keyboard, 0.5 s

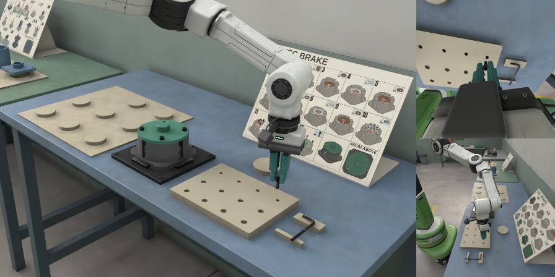R 179 562 979, 1 100 0, 92 -1 -38, 12. Base. Camera 641, 1 43 90, 100 -3 0

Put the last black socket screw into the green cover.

> a64 r56 w64 q14 x12
